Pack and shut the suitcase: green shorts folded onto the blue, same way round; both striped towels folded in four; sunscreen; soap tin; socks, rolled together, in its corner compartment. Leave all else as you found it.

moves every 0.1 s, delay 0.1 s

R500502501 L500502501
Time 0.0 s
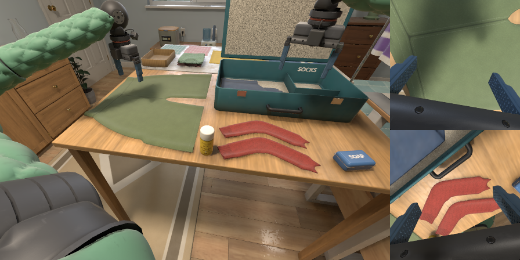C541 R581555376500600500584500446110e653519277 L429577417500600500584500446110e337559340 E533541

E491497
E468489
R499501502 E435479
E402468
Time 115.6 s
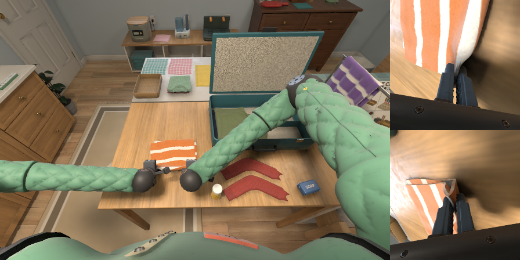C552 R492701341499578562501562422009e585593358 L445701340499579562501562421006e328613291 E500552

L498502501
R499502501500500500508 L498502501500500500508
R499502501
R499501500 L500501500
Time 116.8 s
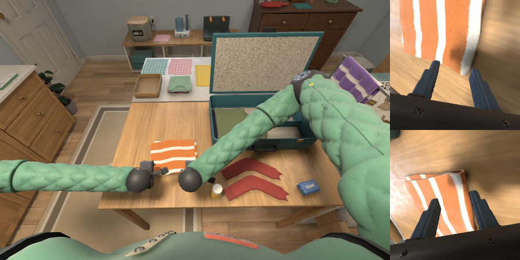C552 R492691333499585553501553415046e588590358 L445691332499585553501553415046e326609289 E500552

R499482497492500499500 L499483497492500500500
R499486499493500499500 L499486499493500500500
R499493500496500500500 L499493500
hold
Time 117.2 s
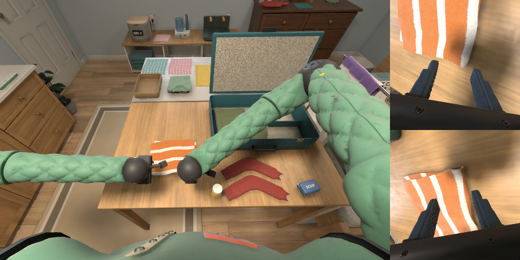C552 R492683331500590543502543410050e591582359 L445683330499590543501543410050e324603292 E500552

R499501501
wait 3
L499502502
hold
hold
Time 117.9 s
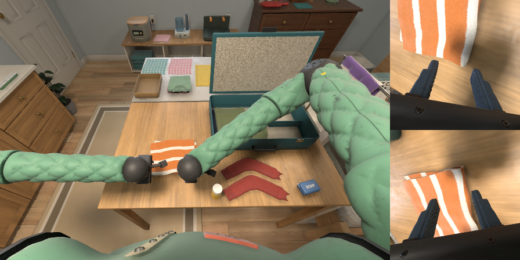C552 R492683331499590543501543410050e591581359 L446683330499590543501543410050e324602292 E500552

hold
R499501506499503501500 L499501502499498499500
R499500513498505501500 L499501502498495498500
R500499517497506502500 L499502502497493498500
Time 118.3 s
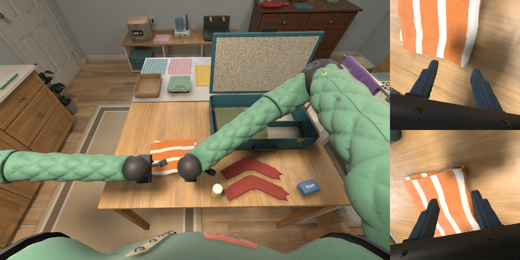C552 R492683333500591542498542409050e592581359 L446683331499591542504542409050e324602292 E500552

R500498518497507502503 L499502502497493498503
R499499519497508502500e516495496 L500502503497492497500
R499499522497509503503e516495495 L500503503496491497504
R499499523496510503500e518497494 L500503503496490497500
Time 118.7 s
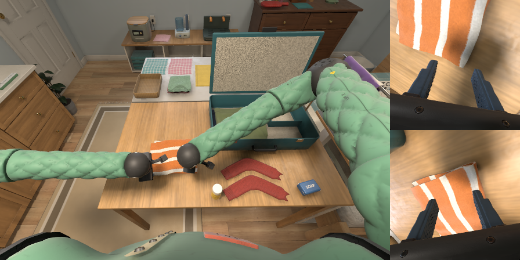C552 R492682341501593538487537408054e596580358 L446683331498593538516538409054e324604292 E500552

R499500523496510503500e518498494 L500502504496490497500
R499499525496511504500e517497494 L501502504496489496500
R499500524496511504503e517498494 L502503503496489496504
R499500524495512504500e517501493 L502504503495488496500
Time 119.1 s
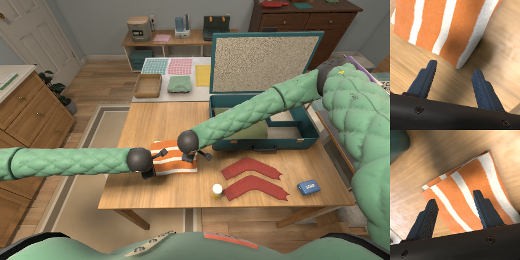C552 R492681351502595532470531410057e600579357 L446684332497595532532531411058e326605293 E500552

R499500523495512504500 L501504504495488496500
R499500523495513504500 L502504504495487496500
R499501521495514504504 L503504503495486495504
R499501519495514504500 L503503504495486495500
